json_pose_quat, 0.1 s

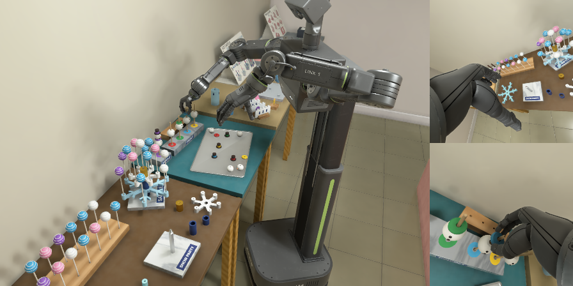R 522 -398 144, 0 0 -100, 65 -76 0, 22, tips 12 22 104, 20 56 105, 5 58 105, -9 36 47, -18 35 43. L 427 376 532, 0 0 -100, -100 0 0, 81, tips 13 10 103, 18 -89 104, 3 -90 105, -11 -90 102, -24 -88 86. Base. Camera 638 1276 1058, -13 -82 -56, -99 16 0
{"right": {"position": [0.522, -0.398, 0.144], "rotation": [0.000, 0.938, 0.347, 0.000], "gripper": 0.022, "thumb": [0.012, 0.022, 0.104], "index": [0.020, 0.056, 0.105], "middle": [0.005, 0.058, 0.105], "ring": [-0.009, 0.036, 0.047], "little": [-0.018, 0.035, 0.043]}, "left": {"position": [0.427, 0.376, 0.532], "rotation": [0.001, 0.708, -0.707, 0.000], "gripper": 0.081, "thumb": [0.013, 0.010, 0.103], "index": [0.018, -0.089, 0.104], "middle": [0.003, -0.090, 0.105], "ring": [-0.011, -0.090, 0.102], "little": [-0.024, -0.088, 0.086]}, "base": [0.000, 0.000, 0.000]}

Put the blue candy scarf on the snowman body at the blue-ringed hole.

{"right": {"position": [0.523, -0.399, 0.126], "rotation": [0.001, 0.938, 0.347, 0.001], "gripper": 0.007, "thumb": [0.012, 0.031, 0.102], "index": [0.020, 0.053, 0.104], "middle": [0.005, 0.051, 0.103], "little": [-0.018, 0.034, 0.043]}}
